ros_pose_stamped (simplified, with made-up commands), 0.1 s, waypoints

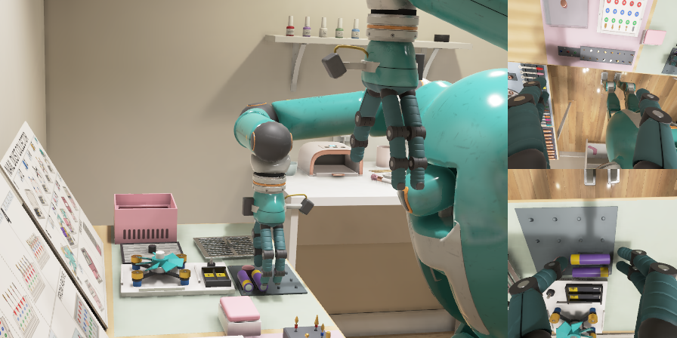R 407 -99 39, 0 0 -100, 1 100 0, 72, tips 0 -45 145, 12 44 146, -12 44 146. L 383 302 318, 0 0 -100, 0 -100 0, 126, tips 0 75 145, 12 -74 147, -12 -74 147. Base. Camera 746 1070 481, -25 -95 -21, -97 25 4
right_pose: {position: {x: 0.4074, y: -0.0988, z: 0.0391}, orientation: {x: 0.004, y: 1.000, z: -0.001, w: 0.002}}
right_gripper: {position: 0.0721}
right_thumb: {thumb_x: 0.0000, thumb_y: -0.0452, thumb_z: 0.1453}
right_index: {index_x: 0.0115, index_y: 0.0443, index_z: 0.1463}
right_middle: {middle_x: -0.0115, middle_y: 0.0437, middle_z: 0.1464}
left_pose: {position: {x: 0.3833, y: 0.3020, z: 0.3182}, orientation: {x: 1.000, y: 0.000, z: 0.000, w: 0.002}}
left_gripper: {position: 0.1261}
left_thumb: {thumb_x: 0.0000, thumb_y: 0.0751, thumb_z: 0.1454}
left_index: {index_x: 0.0115, index_y: -0.0740, index_z: 0.1466}
left_middle: {middle_x: -0.0115, middle_y: -0.0740, middle_z: 0.1465}
base: {forward: 0.0000, left: 0.0000, turn_left: 0.000}

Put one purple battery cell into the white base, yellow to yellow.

right_pose: {position: {x: 0.4072, y: -0.0987, z: 0.0265}, orientation: {x: 0.009, y: 1.000, z: -0.001, w: 0.003}}
right_gripper: {position: 0.0727}
right_thumb: {thumb_x: 0.0000, thumb_y: -0.0451, thumb_z: 0.1450}
right_index: {index_x: 0.0115, index_y: 0.0444, index_z: 0.1462}
right_middle: {middle_x: -0.0115, middle_y: 0.0438, middle_z: 0.1463}
left_pose: {position: {x: 0.3836, y: 0.3014, z: 0.3190}, orientation: {x: 1.000, y: 0.000, z: 0.000, w: 0.000}}
